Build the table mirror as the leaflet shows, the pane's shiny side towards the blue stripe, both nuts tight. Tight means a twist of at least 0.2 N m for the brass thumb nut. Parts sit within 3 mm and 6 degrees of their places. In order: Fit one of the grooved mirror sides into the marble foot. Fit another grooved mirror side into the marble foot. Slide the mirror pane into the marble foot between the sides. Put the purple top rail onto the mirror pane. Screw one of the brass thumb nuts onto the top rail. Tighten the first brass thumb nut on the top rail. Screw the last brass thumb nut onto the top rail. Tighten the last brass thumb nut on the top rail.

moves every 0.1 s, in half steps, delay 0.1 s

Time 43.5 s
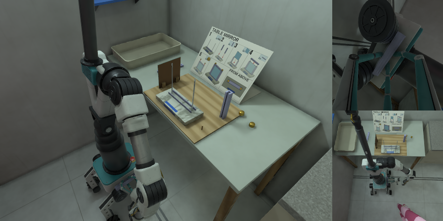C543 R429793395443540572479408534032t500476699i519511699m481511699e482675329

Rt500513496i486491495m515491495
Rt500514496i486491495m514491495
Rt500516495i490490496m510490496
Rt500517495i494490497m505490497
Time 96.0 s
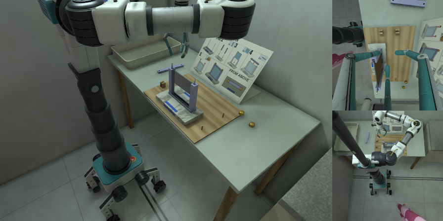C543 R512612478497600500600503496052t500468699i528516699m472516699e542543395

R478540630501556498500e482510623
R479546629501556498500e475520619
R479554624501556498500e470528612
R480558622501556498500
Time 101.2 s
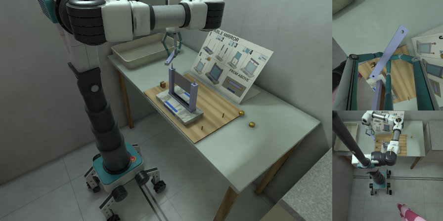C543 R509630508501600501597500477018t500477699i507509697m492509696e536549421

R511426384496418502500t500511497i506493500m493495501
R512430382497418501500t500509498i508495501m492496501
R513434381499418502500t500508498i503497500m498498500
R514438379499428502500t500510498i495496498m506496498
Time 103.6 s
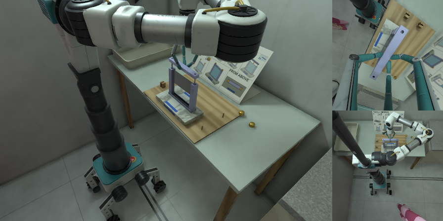C543 R518610441498600499582502557022t500477699i510510697m489511697e536541356

R500510504
R499508502t500505499i502497500m498498500
R496508500t500504499i504498501m496499501
R496508500t500503499i505499501m495500501
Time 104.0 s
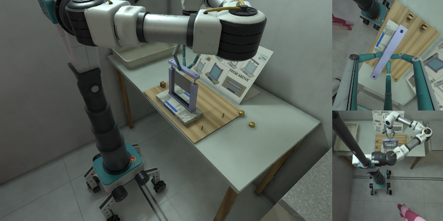C543 R518612441494600494581508558023t500477700i511510698m488511698e537542359

R497508501
R497508501i499497499m501498499
Rt500507498i492495497m508495497
R497502501t500512497i487493495m513492495
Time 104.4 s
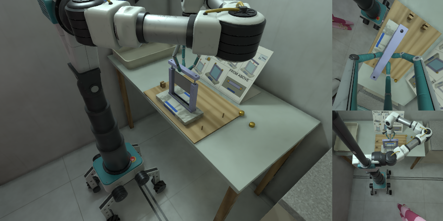C543 R518614441494600494581508558026t500477699i513510698m485511698e537542359

Rt500514496i487492494m513492495
Rt500515496i491492496m508493497
Rt500513496i499492499m502493499
R497494501500502500500t500509498i503494501m497495501
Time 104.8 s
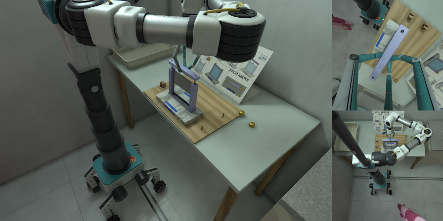C543 R518614441494600494581508558018t500478699i505510696m493510696e537543359

R497486501498504503500t500507498i504495501m496496501
R497484501497506505500t500506499i505496501m494497501
R499488502497506505500t500505499i506497501m494498501
R497492501498504503500i507498502m493498502
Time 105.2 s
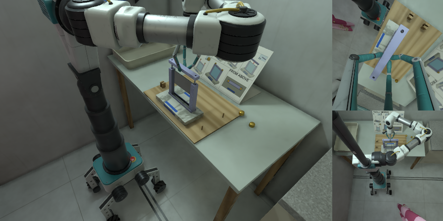C543 R518613441492599493582510556021t500478699i509510697m489511697e537542359

Rt500504499i503498500m498498500
R497496501499502502500t500506499i497496499m504496499
R497498501i494496498m506497498
Rt500508498i493496497m507496498
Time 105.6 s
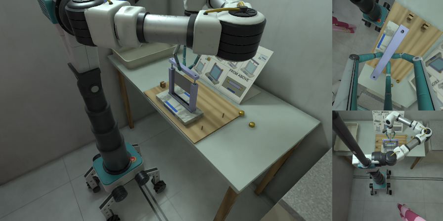C543 R518612441490599493583512555024t500478700i511511698m488511698e537542359

Rt500507499i497497499m503498499
Ri502495500m497496500
Rt500505499i505496501m495496501
R496498500502498492500t500504499i504497501m495498501
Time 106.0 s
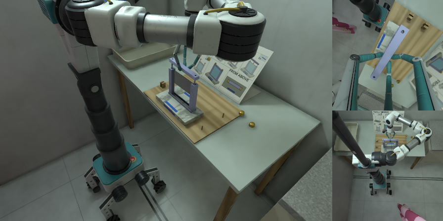C543 R518612441490599493583512555023t500478700i511511698m488511698e537542359

R491502499503498479500t500503499i504498501
R489506498505498475500i503498500m497499500
R490508501504498481500t500502499
R495510501i502499500
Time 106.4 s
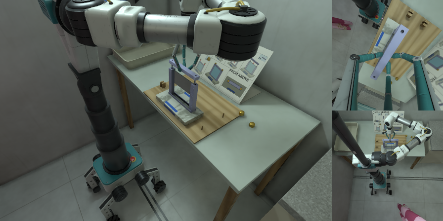C543 R518613441501600495583503556027t500478700i514511699m485512698e537542359

R497510501t500504499i498498500m501497500
R498508499t500508498i493496498m507495498
R496504500t500511497i489494496m511493496
Rt500509497i492495497m508495497
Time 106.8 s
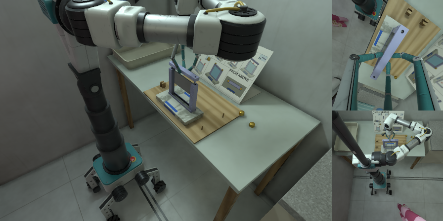C543 R518615441502600495583501556022t500478700i510511698m488511698e537542359

Rt500507498i499496499m501497499
Rt500505499i505497501m496497501
Rt500504499i506497501m495498501
R497506501t500503499i506497501m494498501
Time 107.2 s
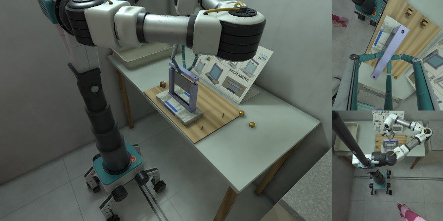C543 R518615441502600495583501556023t500478700i511511698m488512698e537542359

R499520502500502500500t500503500i504498501
R499528502t500505499i498497500m501497500
R499522502t500509498i492494498m508494498
Rt500505499i496497499m504497499
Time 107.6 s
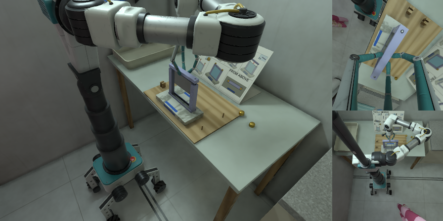C543 R518619441502600495583501555026t500478700i513511699m485511698e537544359

R497502501t500499500i502501500m499501500
Ri504501500m496501500
Rt500498500i505501500m495501500
Rt500498500i504501500m496501500
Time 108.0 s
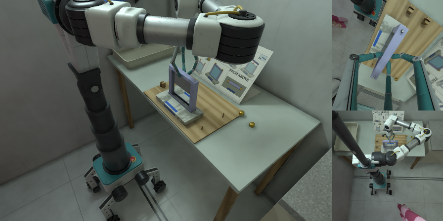C543 R518620441502600495583501555028t500476700i513512698m485512698e537544359

Rt500497499i503502500m496502500
Rt500496500i507503501m495502501
Ri507502501m495501501
Rt500499500i506501501m496501501
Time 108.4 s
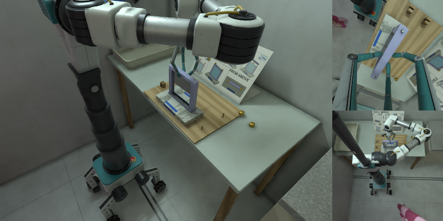C543 R518620441502600495583501555040t500472700i521514699m479514699e537544359

Rm497500500
Rm498500500
Ri501500500
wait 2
Rt500496501i503502501m497502501
Rt500480504i517510504m483510505
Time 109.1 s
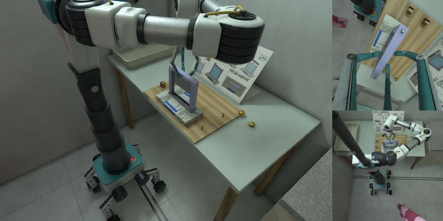C543 R518620441502600495583501555045t500471700i525515700m475514699e537544359

Rt500459504i538521504m462522505
Rt500445500i549528500m451528500
Rt500457496i540523495m460523495
Rt500476495
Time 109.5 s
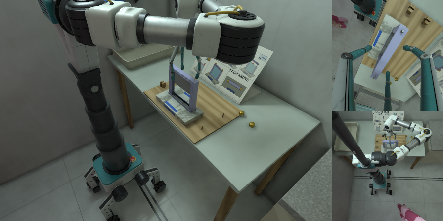C543 R518620441502600495583501555150t500418703i570541703m430541703e537544359

hold
hold
Rt500499500
R497488501t500506500i495497500m505497500e498488492
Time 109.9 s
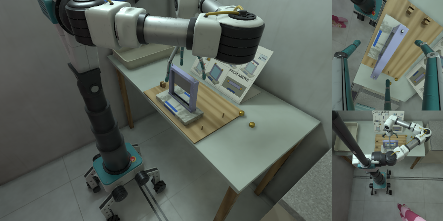C543 R518620441502600495583501555175t500404699i583548699m417548700e537544359

R497470501t500512500i490494500m510494500
R506452497501504498500t500512500i489494500m510494500
R520444489501510498500t500512500i490494500m509494500
R548452477501518498500t500512500i490494500m510494500
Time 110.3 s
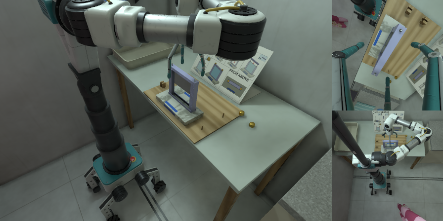C543 R520614441503600496584500554150t500419699i570541699m429541700e537541358

R577470463502524501500t500512500i490494500m510495500
R601492452502528501500t500512500i489494500m510495500
R612510447503530499500t500512500i489494500m510495500
R614522446503530499500t500512500i489494500m510494500
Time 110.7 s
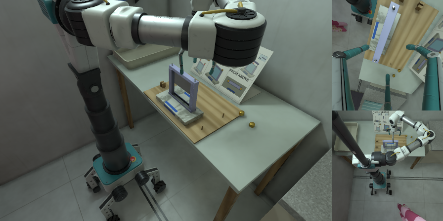C543 R535611434501600496592500540118t500435699i556533699m442534700e533541348

R614532446503530499500t500512500i489494500m510494500
R612538447503530499500t500512500i489494500m510494500
R611544448501530498500t500512500i490494500m510494500e484506468
R608548449502530497500t500512495i490494497m510494500
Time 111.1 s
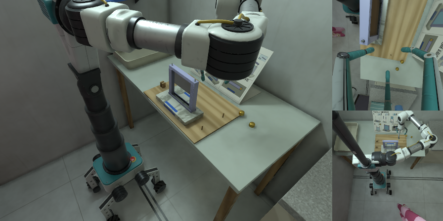C543 R555618424500600498597500523087t500452699i543525699m455526700e529543341

R607554451502528497500t500512484i490494486m510494493
R602560451503528499500t500512474i490494478m510494484
R602566451503530499500t500512475i490494473m510494473
R599570453503526499500t500504487i497498486m509494476
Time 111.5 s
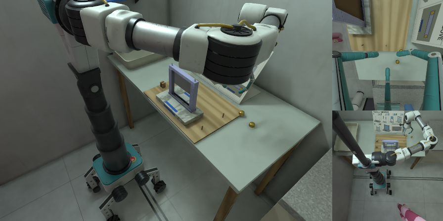C543 R576630415499600499600501503048t500471670i526515672m472516677e529546340

R595576455502520497500t500503495i498498492m503498487
R588582459502512497500i498499498m502499495
R582590462499506497500m501500501
R573598466i500500499m500500499
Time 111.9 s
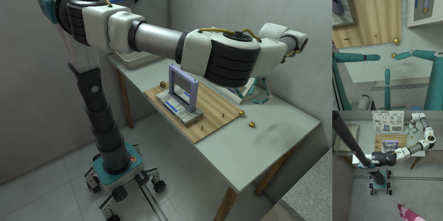C543 R590643408499600500600501496043t500472668i524514668m475514668e531550344

R559606474i500500499m501500499
R541604480
R521592487
R508566493e505526524
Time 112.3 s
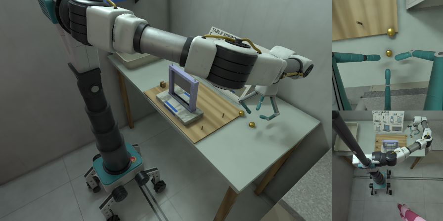C543 R599661404499600499600501496043t500472668i524514667m476514668e533558352

R500538500
R497514501
hold
hold
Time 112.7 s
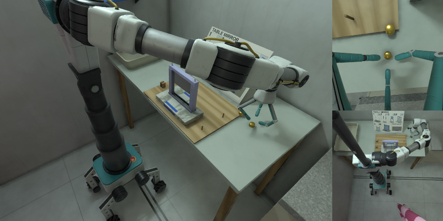C543 R600666404500600499600500496043t500472668i524514667m476514668e534559353

hold
hold
R497496501
hold
R497494501
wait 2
R496516502
R496534502t500503500i498499500m502498500
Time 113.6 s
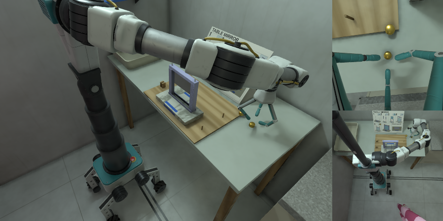C543 R600666404500600500600500496043t500472668i524514667m476514668e534559353

R495554504t500505500i496498500m504497500
R496556502t500505500i496498500m504497500
R497542501501500498500t500505500i496497500m504498500
R496522500t500505500i496497500m504498500
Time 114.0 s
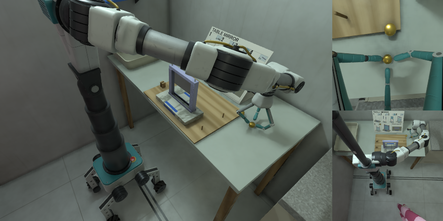C543 R600675405500600499600500496033t500478668i520512667m480511667e534564357

Rt500505500i496498500m504498500
Rt500505500i496498500m504498500
Rt500505500i496498500m504498500
Rt500500499i501500500m501500500
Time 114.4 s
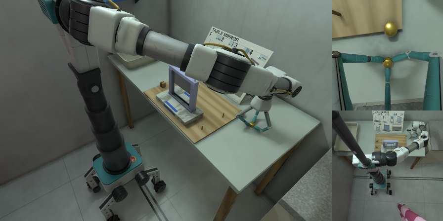C543 R600677405501600500600499496022t500484668i516509668m485509668e534564357

Rt500502498i497498498m503498498
R495494501t500505496i494497496m506496496
R492476502t500505498i494497497m505497497
R484454504500496500500
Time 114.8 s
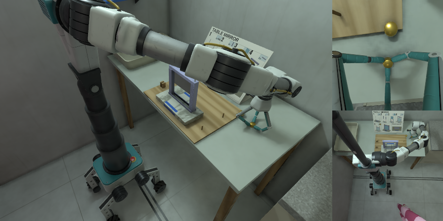C543 R599676405501600500600499496021t500485667i515509667m485509667e534564356

R471422506500492500500
R456398512500488500500
R441382514500486500500
R433378517499484502500
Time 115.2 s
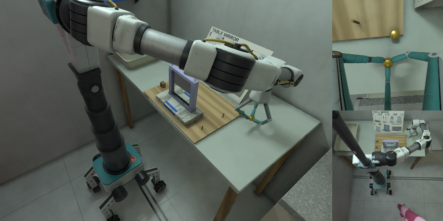C543 R594661406501600500600499502021t500485667i515509667m485509667e532556348

R425380519499484502500t500505498i494497498m506496497
R419382520499484502500t500505497i493496497m507496496
R414388522499484502500m507495496
R406392522501484503500t500505497
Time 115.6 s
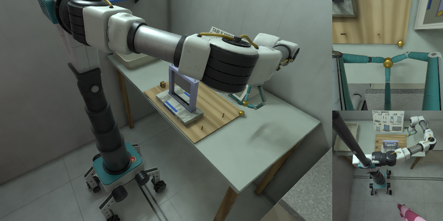C543 R581642410501600500599499511020t500485667i515509667m485509667e528549339

R403398525501484503500
R397404526499484502500
R392412528499484502500e487478479
R386420529499484502500e488480481
